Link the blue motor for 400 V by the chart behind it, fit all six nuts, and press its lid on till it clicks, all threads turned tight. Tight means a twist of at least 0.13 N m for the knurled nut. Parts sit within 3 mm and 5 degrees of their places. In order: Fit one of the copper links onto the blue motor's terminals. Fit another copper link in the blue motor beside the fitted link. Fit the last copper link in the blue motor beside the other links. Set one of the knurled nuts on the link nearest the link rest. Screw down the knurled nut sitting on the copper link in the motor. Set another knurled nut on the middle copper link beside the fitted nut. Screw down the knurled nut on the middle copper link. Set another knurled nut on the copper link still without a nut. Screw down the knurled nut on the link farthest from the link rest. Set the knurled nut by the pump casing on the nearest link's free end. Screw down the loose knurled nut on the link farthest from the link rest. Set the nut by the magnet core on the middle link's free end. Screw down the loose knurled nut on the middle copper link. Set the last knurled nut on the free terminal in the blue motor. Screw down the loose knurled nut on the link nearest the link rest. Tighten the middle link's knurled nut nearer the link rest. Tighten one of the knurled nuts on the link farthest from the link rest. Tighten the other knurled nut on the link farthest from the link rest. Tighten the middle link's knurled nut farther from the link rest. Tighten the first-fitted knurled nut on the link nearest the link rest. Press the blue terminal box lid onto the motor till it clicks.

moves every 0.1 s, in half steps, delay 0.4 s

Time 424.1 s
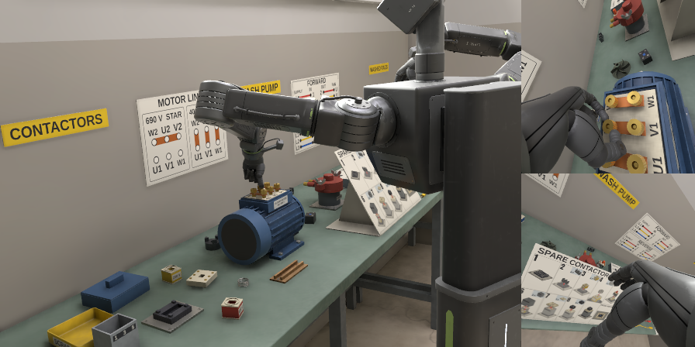C514 R617544653500600500450500587081t513490603i518589604m503590605r489590602l476588586e702519623 L499605627500598483502483402014t517478590i514442591m505463556r492466549l482466545e479531544

hold
Lm500500501r500500502l501500501
Lr500500502
L502498500
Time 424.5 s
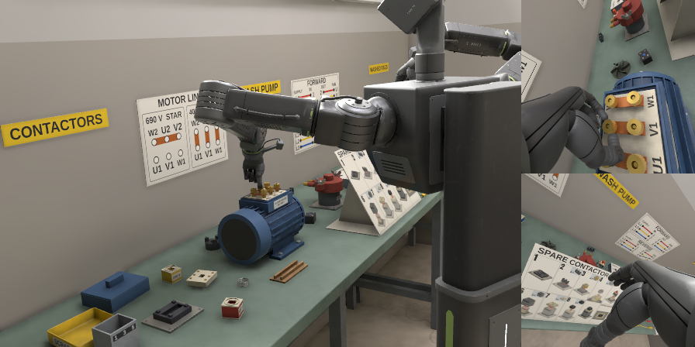C514 R617544653500600500451500587081t513490603i518589604m503590605r489590602l476588586e702519622 L499605627500598483502483402013t515479590i514442591m505464562r492466553l481467549e479531544

hold
Ll500501501
hold
L502500498
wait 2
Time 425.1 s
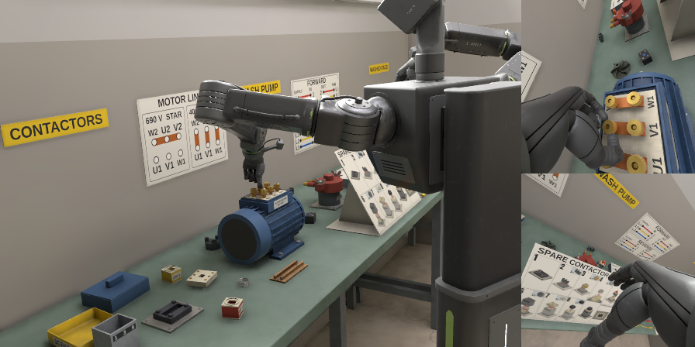C514 R617544653500600500451500587081t513490603i518589604m503590605r489590602l476588586e702519623 L499605627500598483502483402013t515478590i514442591m505463562r492466555l482468550e479531544

L502490498
L502480498
L502474498
L500476498
L500484498500484500500
L500490498500466500500
L502496498500442500500
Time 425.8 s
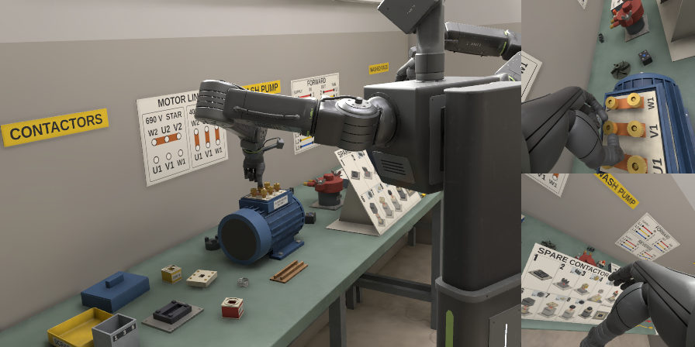C514 R617544653500600500451500587081t513490603i518589604m503590605r489590602l476588586e702519623 L499603627500598483502483402013t515478590i514442591m505463562r492466555l482468550e479531544

L502498498500426500500e509484523
L501498496500412500500
L499498496500404500500
L499498496500398500500e517486544
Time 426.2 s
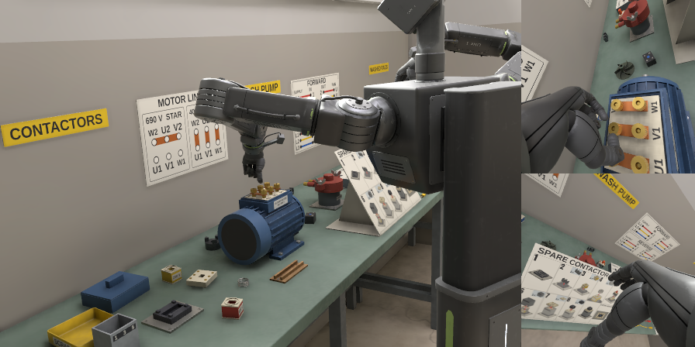C514 R617544653500600500451500587081t513490603i518589604m503590605r489590602l476588586e702519622 L499601627502598483513482402013t515478590i514442591m505463562r492466555l482468550e480529544

L499498496500394502500
L501498496500392502500
L504498497500392502500e534478568
L504500497500398500500e545458568
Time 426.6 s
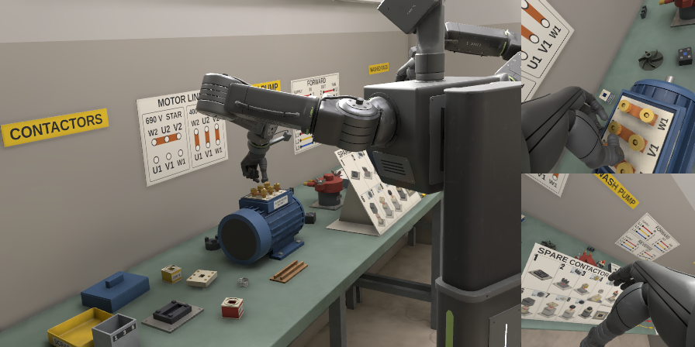C514 R617544653500600500451500587081t513490603i518589604m503590605r489590602l476588586e702519622 L500601627511598485557482420013t515478590i514442591m505463562r492466555l482468550e482527549

L502500498500404502500e550450567
L500498498500414502500e549456559
L499498496500426502500e544466548
L499502496500450500500e534476535
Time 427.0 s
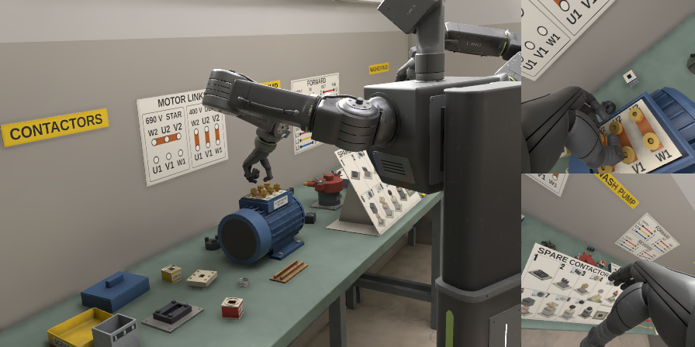C514 R617544653500600500451500587081t513490603i518589604m503590605r489590602l476588586e702519622 L500601627517598494593482467013t515478590i514442591m505463562r492466555l482468550e486524558

L500508498500472500500
L500514498e515496518
L500518498
L500516498
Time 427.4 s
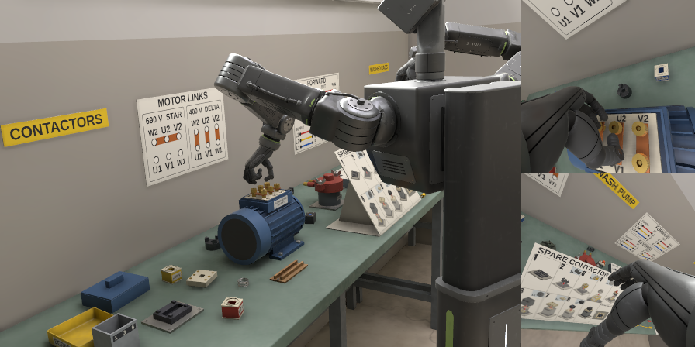C514 R618544654500600500451500587081t513490603i518589604m503590605r489590602l476588586e702519623 L500601627517598503597483516013t515478590i514442591m505463562r492466555l482468550e494517567

L499514496
L499510496
hold
hold
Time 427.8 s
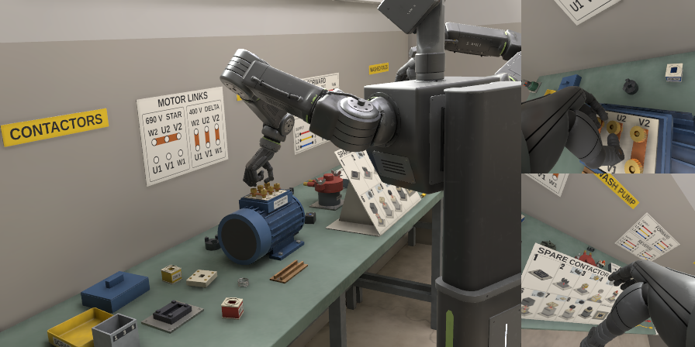C514 R617544653500600500451500587081t513490603i518589604m503590605r489590602l476588586e702519622 L500604627517598504596483521013t515478590i514442591m505463562r492466555l482468550e495517569

hold
Lt500499500i500501500
Lt500495500i501505500
hold
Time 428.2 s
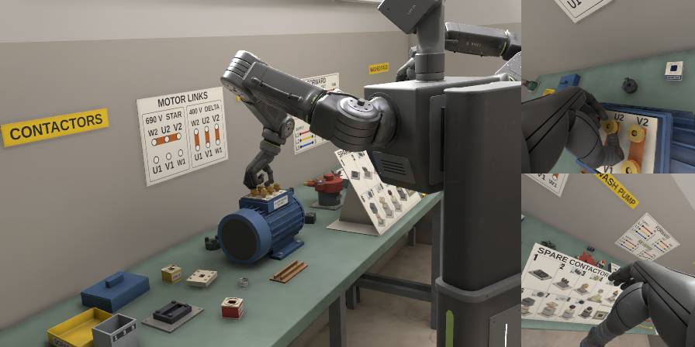C514 R617544653500600500451500587081t513490603i518589604m503590605r489590602l476588586e702519622 L500605627517598504596483521013t515478590i514442591m505463562r492466555l482468550e495518569

Li501505500
Li500503500
Lt500501499i500503499
Lt501492495i502510494m500500498r500499499l500499498
Lt502484491i504517489m500500497r500500497l501500498
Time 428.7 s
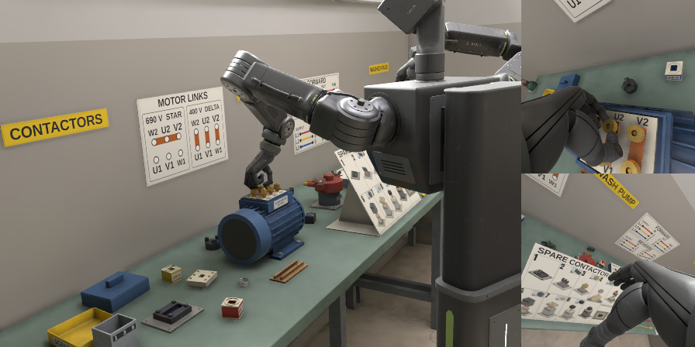C514 R617544653500600500451500587081t513490603i518589604m503590605r489590602l476588586e702519622 L500605627517598504596483521007t515474591i515447592m505463562r492466555l482468550e495518569

L502498498500502500500t502481490i504519487l501500498
L502498498500514500500t502481490i504521486m500500497r500500498l501500498
L502498498500530500500t503480489i505521486r500500498l501500498
L502500498500542500500m500500497r500500498l500500498
L500500500500548500500r500500498l500500498
L500500500500542500500
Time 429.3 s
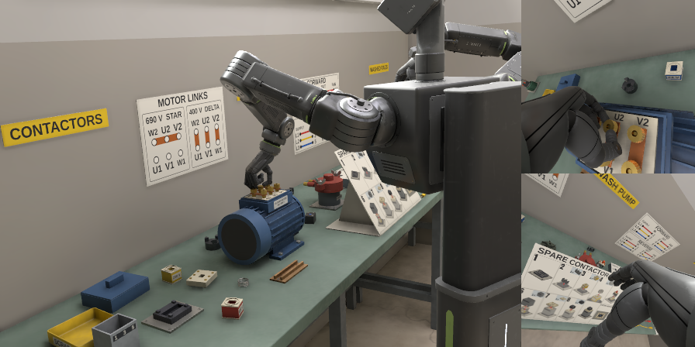C514 R617544653500600500450500587081t513490603i518589604m503590605r489590602l476588586e702519622 L500605627517598503597483517005t515473590i515447592m505463558r492466552l483467548e495517569

L502500502502532500500t500481489i505522485m500500498r500500498l500500498
L502500502502524500500
L502500502502520500500
L502502502500520500500i505522484m500499498r500499499l500499499e488510490
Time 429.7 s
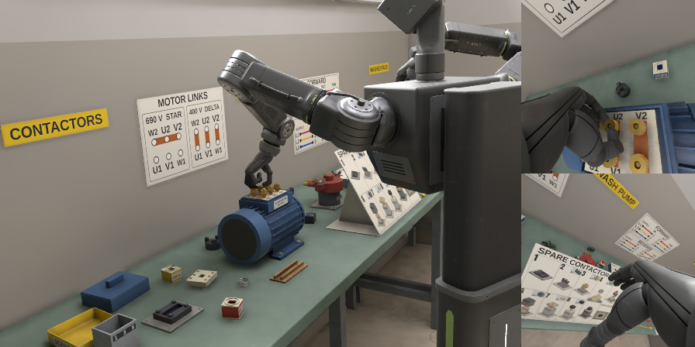C514 R617544653500600500450500587081t513490603i518589604m503590605r489590602l476588586e702519623 L500605626517599498598483494005t518473590i515447592m505463556r492466550l482467545e493517566

L502502502500518500500
L502502502500518498500
L502502502500518498500t496481488i505522483r499499499l500499499
L502502502500518498500e488514490
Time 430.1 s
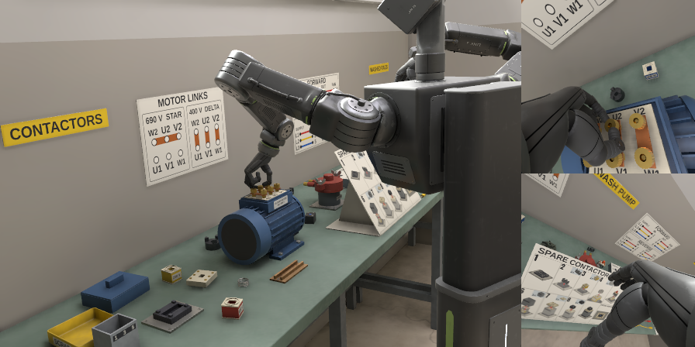C514 R617544653500600500450500587081t513490603i518589604m503590605r489590602l476588586e702519623 L500605626517599497597483483005t519473590i515447593m505463554r492466548l482467544e492517564

L502502502500518500500
L504502501500518500500e486520488
L504502499500520500500t497482489r500499499l500499500
L502502502502528500500e483522480
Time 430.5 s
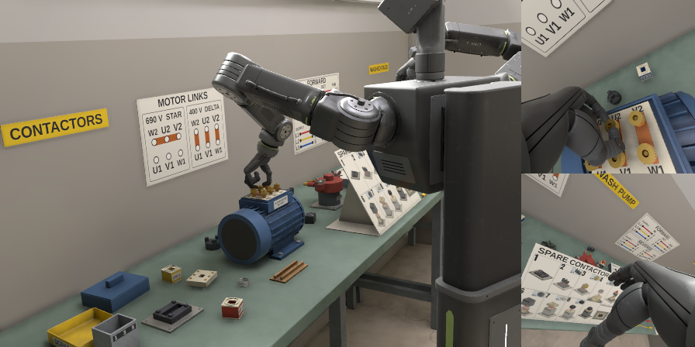C514 R617544653500600500451500587081t513490603i518589604m503590605r489590602l476588586e702519623 L500605626517598495595482474005t518472590i515447592m505462553r491465547l482465543e490518562

L502502502502536500500e476530471
L502502500500536500500
L502502500500530500500
L504502499500524500500e487518484
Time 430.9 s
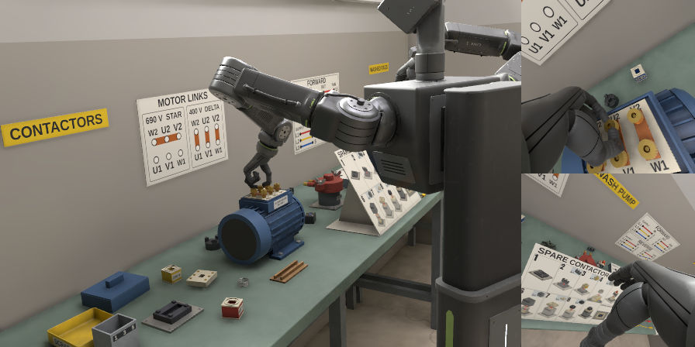C514 R617544653500600500451500587081t513490603i518589604m503590605r489590602l476588586e702519623 L500605627516599493592483465005t518472590i515447592m505462553r491464547l481465543e488521560

L504502499500522500500
L502498500500496500500e503498504
hold
hold
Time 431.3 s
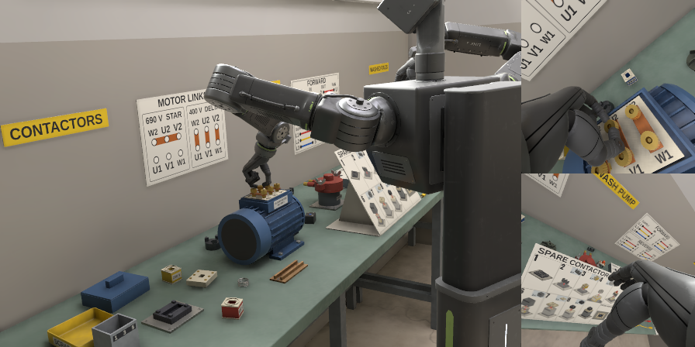C514 R617544653500600500451500587081t513490603i518589604m503590605r489590602l476588586e702519623 L499605627514599491584483448005t519472590i515447592m505462553r491464547l481464543e485524556

Lt495482488i505522482
hold
Lt498487493i504517489
L502500498500502500500t499496498i501506497
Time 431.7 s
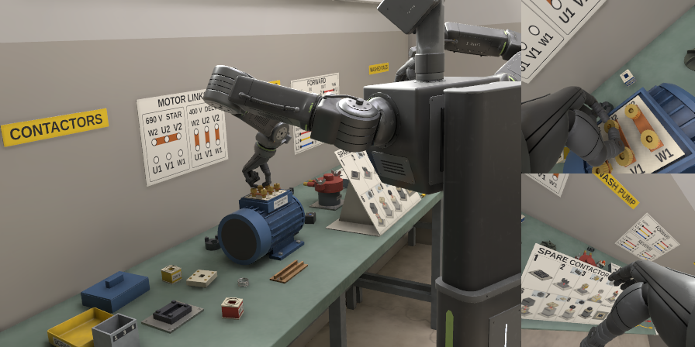C514 R617544653500600500451500587081t513490603i518589604m503590605r489590602l476588586e702519622 L499605627515599491585483451005t518472590i515448592m505462553r491464547l481464543e485524556

Lt500501500i500499500
Lt500502500i500498500
L502496498t500503500i500497500
L502488498t500503500i500497500
L500480498502500500500t500504500i499496500
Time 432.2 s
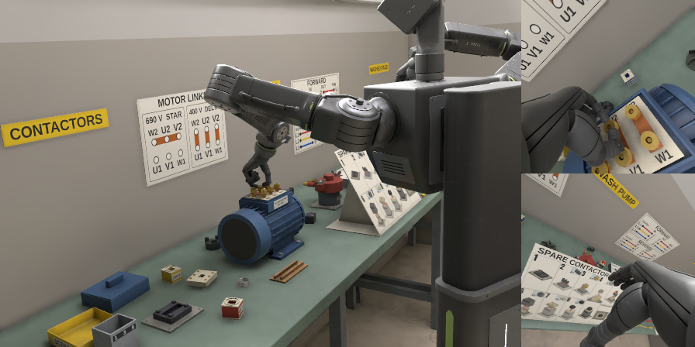C514 R617544653500600500451500587081t513490603i518589604m503590605r489590602l476588586e702519622 L499605627515599491585483451006t518473590i515447592m505462553r491464547l481464543e485524556

L500476498t499503500m500501503r500501502l500501502
L499478496502496500500t498502500i500499499m500501506r500501503
L497486490500482500500t497501500m500501506r500503504l501502504
L492494485500464500500m500500505r500501505l500501502
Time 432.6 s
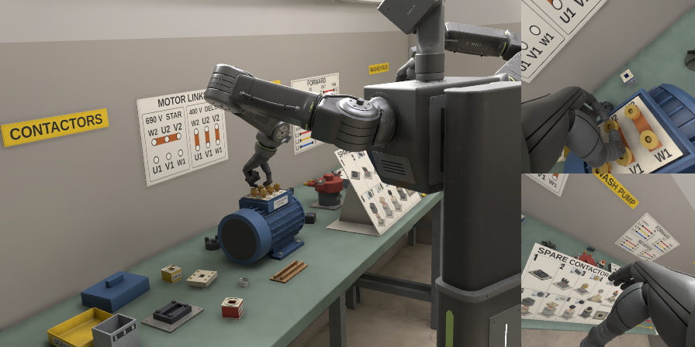C514 R617544653500600500451500587081t513490603i518589604m503590605r489590602l476588586e702519622 L500603627515599491585483450012t518477590i514443592m505462553r491464547l481465543e485523556

L489498479500444500500t498501500m500500504l501502503e506496513
L486500474500432500500r500500502l501501503e509496517
L486500472500426500500r500500502e515482522
L483498470500424500500e520476523
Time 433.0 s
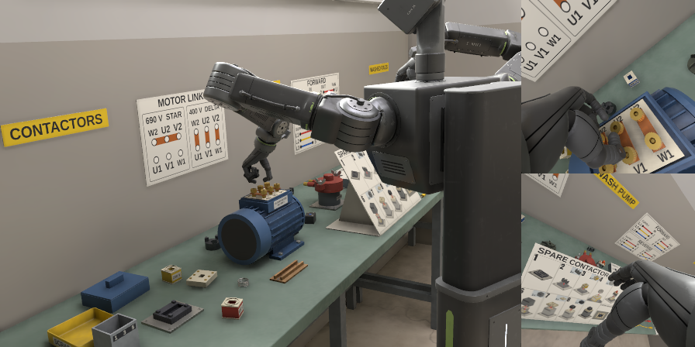C514 R617544653500600500451500587081t513490603i518589604m503590605r489590602l476588586e702519622 L499601626516599494590483461013t515478590i514443591m505463560r491467552l481466546e485522555

L486498474498430500500r500500502l500500501e526466526
L489498477498442500500e524472523
L492504485500462500500e515486518
L497510490
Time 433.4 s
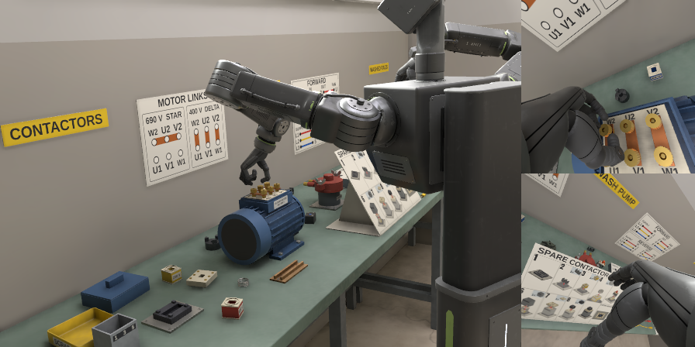C514 R617544653500600500451500587081t513490603i518589604m503590605r489590602l476588586e702519623 L497601622517598500598483495013t515479590i514443591m505464562r492466554l482468549e487520557

L497516496
L500518498
L500518498
L500514498
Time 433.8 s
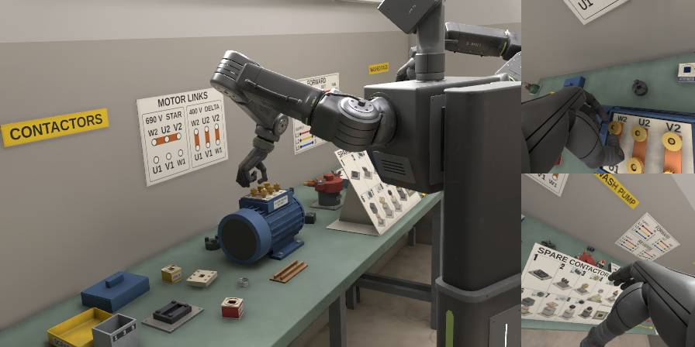C514 R617544653500600500451500587081t513490603i518589604m503590605r489590602l476588586e702519623 L495602620517598504596483521013t515479590i514443591m505464562r492467555l482468550e490517560

hold
hold
hold
hold
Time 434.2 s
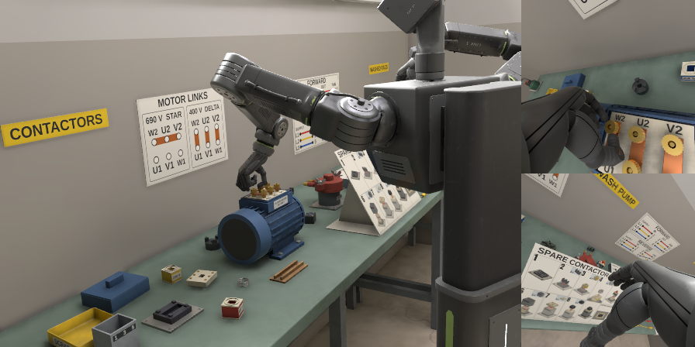C514 R617544653500600500451500587081t513490603i518589604m503590605r489590602l476588586e702519623 L495605620517598504596483522013t515479590i514443591m505464562r492467555l482468550e490519561

hold
Lt500497500i500503500
Lt500495500i500505500
hold
Li501505500
Li500500499
Lt500498498i501505497
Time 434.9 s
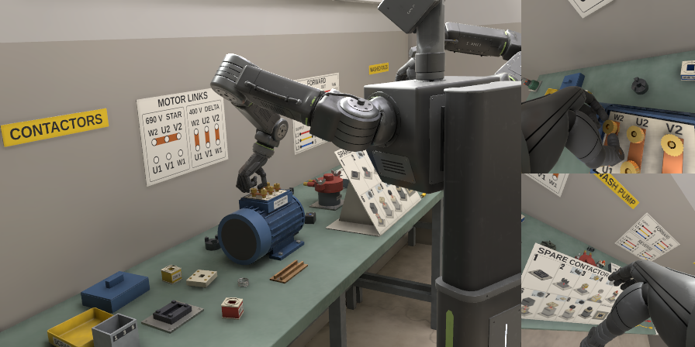C514 R617544653500600500451500587081t513490603i518589604m503590605r489590602l476588586e702519623 L495605620517598504596483522010t515477590i514445592m505464562r492467555l482468550e490519561

L502500498t501489495i502513493m500500498r500500498l500499498
Lt502482490i504519488m500500497l501500498
L502500498500504500500t502482490i504520488r500500497l501500498
L502500498500518500500t503480489i505521487m500500497l501500498
L502500498500532500500r500500498
L502500498500544500500m500500497r500500498l500500498
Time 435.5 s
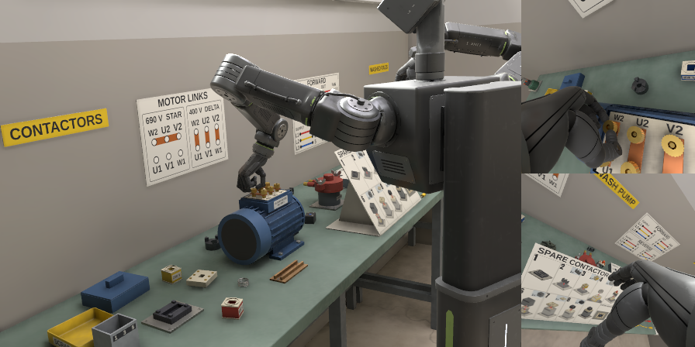C514 R617544653500600500451500587081t513490603i518589604m503590605r489590602l476588586e702519623 L495605620517598504596483522006t515474589i515447591m505463560r492467554l482467548e490519561

L502500498500550500500i505521486r500500498l500500498
L502502500500552500500
L502502500500552500500i505521485m500500498r500500498l500499498
L502502500500552500500e481518470
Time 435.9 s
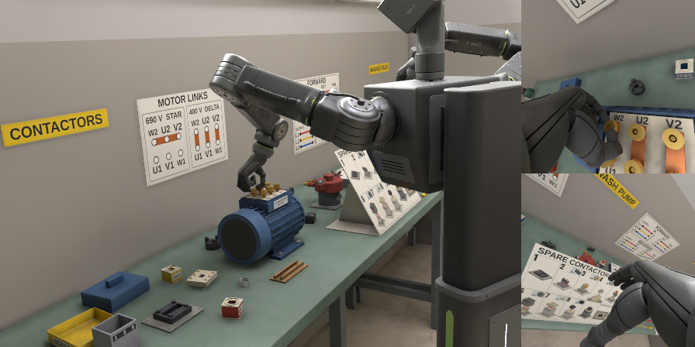C514 R617544653500600500450500587081t513490603i518589604m503590605r489590602l476588586e702519623 L495605619517598502598483508005t516473590i515447592m505463557r492467552l483467546e489519559

L502502502500552500500e474530463
L502502502500552500500t498482489m500499498r500499499l500499499e474534461
L502502502500552500500e474540459
L502502502500552500500e476538459
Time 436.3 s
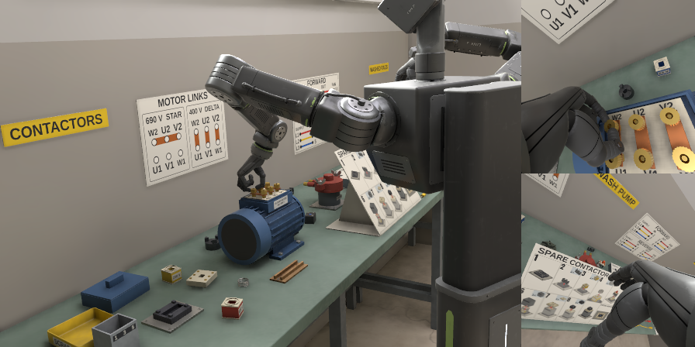C514 R617544653500600500450500587081t513490603i518589604m503590605r489590602l476588586e702519623 L495605619517599497596483480005t518473590i515447592m505463555r492467549l482466544e486519555

L502502502500554500500e478542461
L502502502500554500500r500499499e480538461
L504502501500550500500e483538464
L504502499500540500500
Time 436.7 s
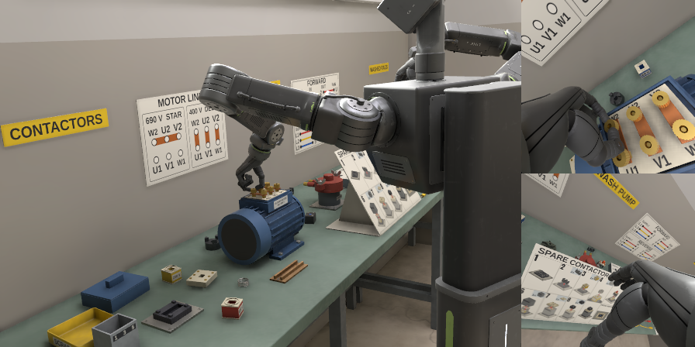C514 R617544653500600500450500587081t513490603i518589604m503590605r489590602l476588586e702519623 L494605619515599491585483450005t518473590i515447592m505462553r492466548l482465543e482525548

L504502499500532500500e491526479
L504502499500524500500
L504502499502520500500
L504502499502518500500t497482489r499499499
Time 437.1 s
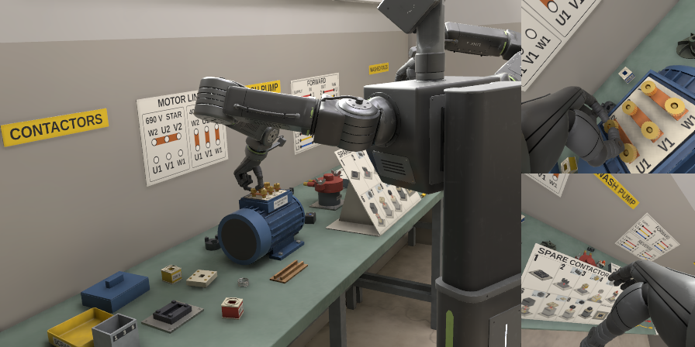C514 R617544653500600500451500587081t513490603i518589604m503590605r489590602l476588586e702519623 L494605619512598488571483432005t519472590i515447592m505462553r492465548l482465543e479531542

L504502499500520500500
L504502499500520500500
L504502499500520500500
L504502499500518500500t496482489i505522484
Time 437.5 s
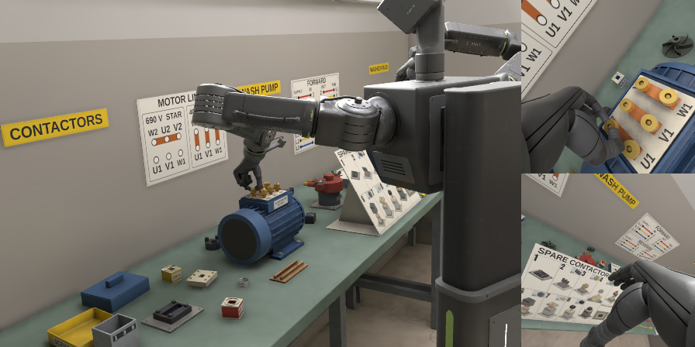C514 R617544653500600500451500587081t513490603i518589604m503590605r489590602l476588586e702519623 L494605619511599487562483423005t519472590i515447592m505462553r491465547l482465543e478533540

L504502499500518500500
L504502499500518500500
L504502499500520500500
L502498500500496500500
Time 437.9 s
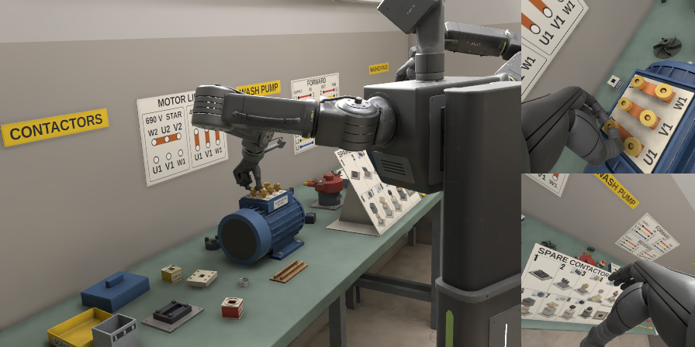C514 R617544653500600500451500587081t513490603i518589604m503590605r489590602l476588586e702519623 L494605619509599486554483418005t519472590i515447592m505462553r491464547l482465543e478533538

hold
hold
hold
hold
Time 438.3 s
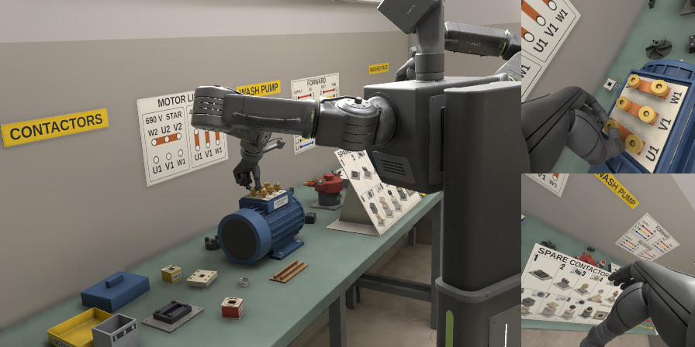C514 R617544653500600500451500587081t513490603i518589604m503590605r489590602l476588586e702519623 L494605619509599485550483415005t519473590i515448592m505462553r491464547l482465543e478533538

Lt498489494i503513492
L502500498500502500500t499499500i500502500
Lt500501500i499499500
Lt500502500i498498500
Lt500503500i499497500
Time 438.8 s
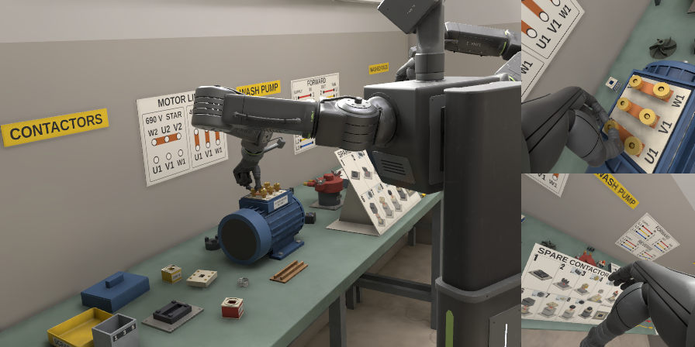C514 R617544653500600500451500587081t513490603i518589604m503590605r489590602l476588586e702519622 L494605620509599485553483417005t518473590i515448592m505462553r491464547l482465543e478533538

Lt500504500i500497500
Lt499504500i500496499m500501503r500501502l500501502
Lt498503500m500500505r500502505l500501504
Lt497502500i500499499m500500506r500500504
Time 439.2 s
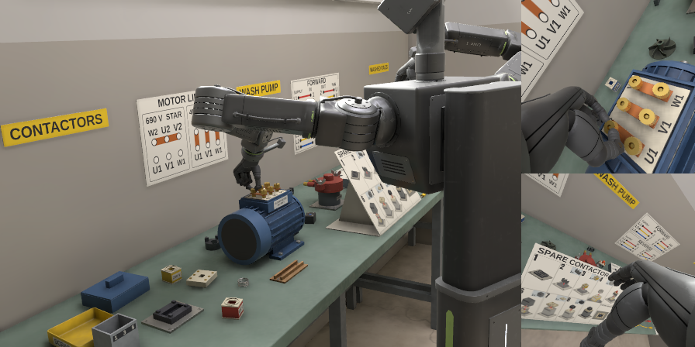C514 R617544653500600500451500587081t513490603i518589604m503590605r489590602l476588586e702519623 L494605620509599485552483417007t518474590i515446592m505462553r491464547l482465543e478534538

Lm500500505r500500502
Lt498500500m500500504r500500502l500500501
Lm500501503l500500501
L502494498t499502500i499498500
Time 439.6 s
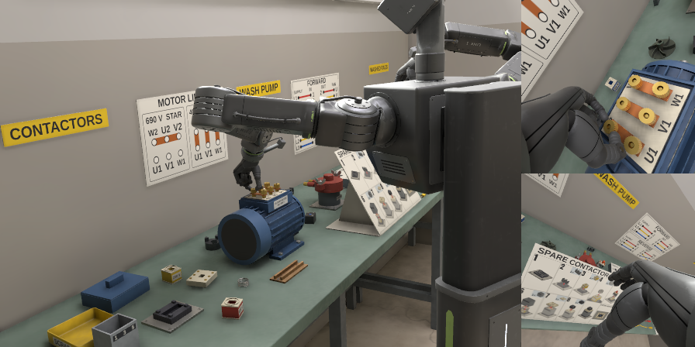C514 R617544653500600500451500587081t513490603i518589604m503590605r489590602l476588586e702519623 L494605619509599485552483416014t516478590i514442591m505463557r491466551l481466546e478534538

L502484498m500500501r500500502l501500501
L502474498507500503500l501500501
L502466498513500508500l501500501
L502464498520500511500r500500501l500500501
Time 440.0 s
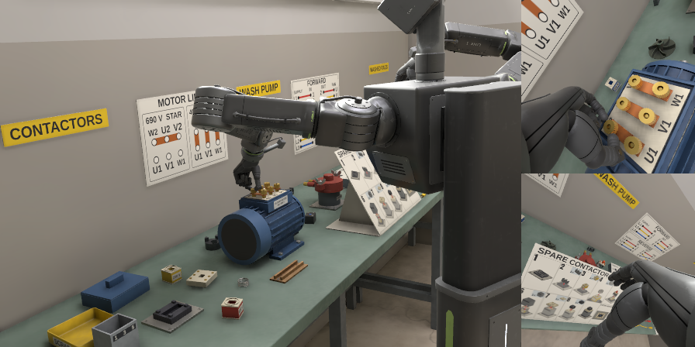C514 R617544653500600500451500587081t513490603i518589604m503590605r489590602l476588586e702519623 L494605619509599485552483416013t514479590i514443591m505463561r491466553l481466547e478534538

L502466498524500515500r500500501
L501474496522500513500l500500501
L500484498
L500492498
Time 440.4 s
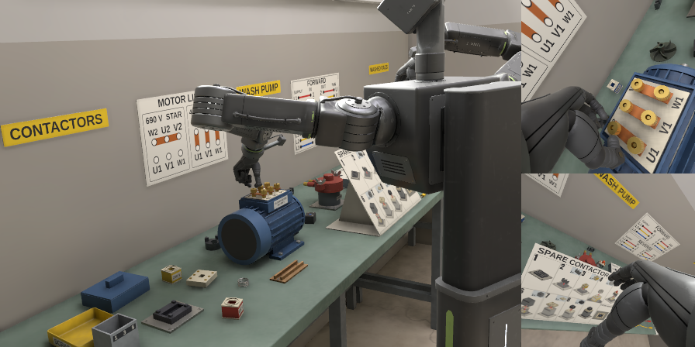C514 R617544653500600500451500587081t513490603i518589604m503590605r489590602l476588586e702519622 L494600620506599491553489416016t514480590i514441591m505463562r491466554l482466549e478533535

hold
Ll501501500
hold
hold
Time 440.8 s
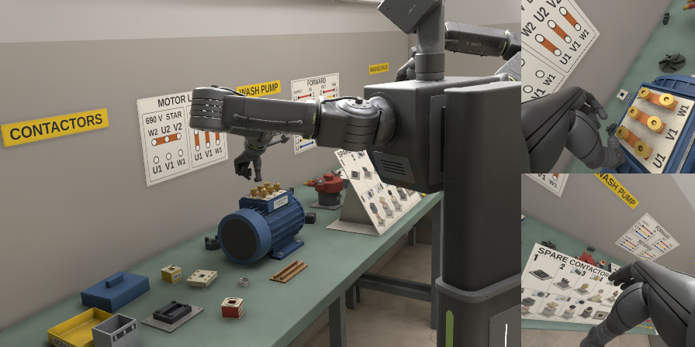C514 R617544653500600500451500587081t513490603i518589604m503590605r489590602l476588586e702519623 L494597620500600500553500415016t514480590i514441591m505463562r491466555l482467550e477533532

Lt500502504i500497505m500500504
Lt500510511i501488512m499496520
Lt501521514i502478513m499482536
Lt501525509i504475507m500454537
Lt499520502i505486502m501455523
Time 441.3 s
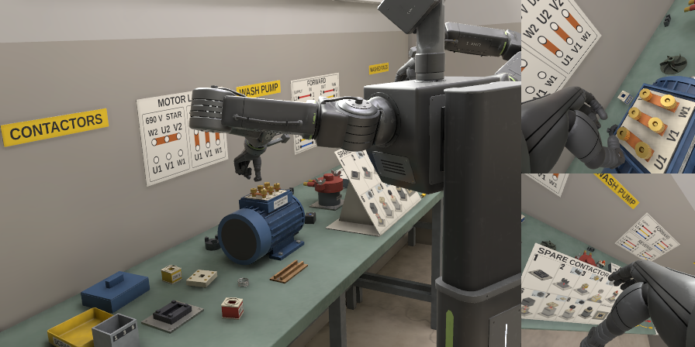C514 R617544653500600500451500587081t513490603i518589604m503590605r489590602l476588586e702519623 L494597620500600501553500415018t514482593i514438595m505464565r491466555l482467550e477533532

Lt498511499i504493499m501465507
Lm501484500
hold
hold
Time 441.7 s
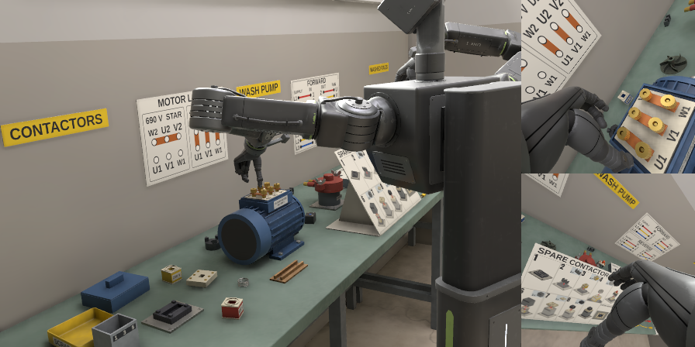C514 R617544653500600500451500587081t513490603i518589604m503590605r489590602l476588586e702519623 L494597620500600501553500415079t514508604i518413605m505421606r491466555l482467550e477533532

L497478496500498500500t500494501i501503501m500502500
L490460489500494500500t500488501i500508501m500509500e502484486
L461458469500490500500t500485501i500512501m500511500e502486459
L432472448500488500500t500487500i500511500m500511500
